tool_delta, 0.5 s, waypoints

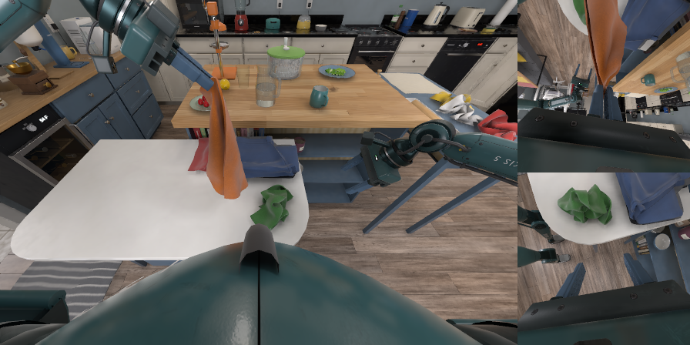R 270 404 329, -41 89 18, 7 -17 98, 70. L -102 135 355, 66 73 17, -11 -13 98, 5. Base. Head 0 49. Camera 1400, 0 75 66, 100 0 0

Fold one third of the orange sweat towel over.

R500500500 L500500500500500500502 B500500500
